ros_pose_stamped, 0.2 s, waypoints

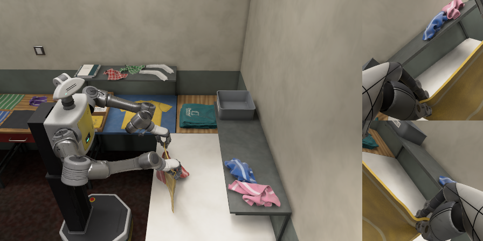R 655 -291 349, 13 4 -99, 86 50 14, 0, tips 19 54 131, 28 65 138, 3 49 134, -11 49 131. L 594 -57 351, 14 4 -99, -99 0 -14, 0, tips 18 -45 135, 26 -58 136, 7 -55 137, -11 -52 132. Base. Camera 699 -1301 1485, 0 80 -61, 100 1 0
right_pose: {position: {x: 0.6554, y: -0.2908, z: 0.3491}, orientation: {x: 0.500, y: 0.863, z: 0.052, w: 0.047}}
right_gripper: {position: 0.0000}
right_thumb: {thumb_x: 0.0194, thumb_y: 0.0541, thumb_z: 0.1306}
right_index: {index_x: 0.0282, index_y: 0.0647, index_z: 0.1384}
right_middle: {middle_x: 0.0031, middle_y: 0.0488, middle_z: 0.1342}
right_ring: {ring_x: -0.0115, ring_y: 0.0490, ring_z: 0.1306}
left_pose: {position: {x: 0.5937, y: -0.0572, z: 0.3509}, orientation: {x: -0.707, y: 0.703, z: -0.036, w: 0.063}}
left_gripper: {position: 0.0000}
left_thumb: {thumb_x: 0.0176, thumb_y: -0.0454, thumb_z: 0.1348}
left_index: {index_x: 0.0261, index_y: -0.0575, index_z: 0.1363}
left_middle: {middle_x: 0.0073, middle_y: -0.0549, middle_z: 0.1370}
left_ring: {ring_x: -0.0113, ring_y: -0.0516, ring_z: 0.1318}
base: {forward: 0.0000, left: 0.0000, turn_left: 0.000}

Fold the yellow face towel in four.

right_pose: {position: {x: 0.6532, y: -0.2843, z: 0.3489}, orientation: {x: 0.503, y: 0.862, z: 0.048, w: 0.048}}
right_thumb: {thumb_x: 0.0214, thumb_y: 0.0741, thumb_z: 0.1196}
right_index: {index_x: 0.0202, index_y: 0.0342, index_z: 0.1257}
right_middle: {middle_x: 0.0055, middle_y: 0.0421, middle_z: 0.1297}
right_ring: {ring_x: -0.0115, ring_y: 0.0515, ring_z: 0.1318}
left_pose: {position: {x: 0.5946, y: -0.0487, z: 0.3509}, orientation: {x: -0.701, y: 0.709, z: -0.036, w: 0.062}}
left_thumb: {thumb_x: 0.0217, thumb_y: -0.0793, thumb_z: 0.1178}
left_index: {index_x: 0.0207, index_y: -0.0374, index_z: 0.1271}
left_middle: {middle_x: 0.0055, middle_y: -0.0416, middle_z: 0.1297}
base: {forward: -0.0002, left: 0.0000, turn_left: 0.000}
